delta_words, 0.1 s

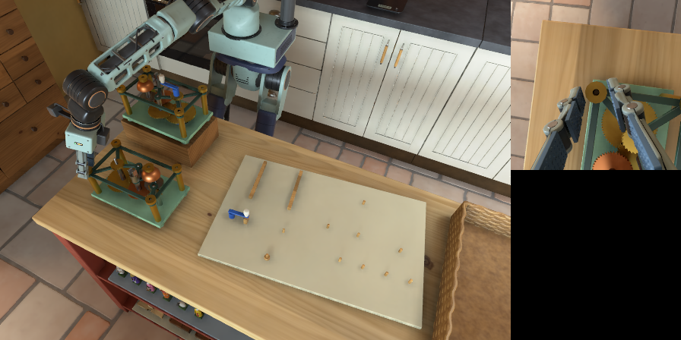R -452 738 613, -34 94 3, 7 0 100, 33. Base. Camera 1703, 1 77 63, 100 -1 0

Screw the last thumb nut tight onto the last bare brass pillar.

R down 1 away 1 ccw 10 open 5 B500500500
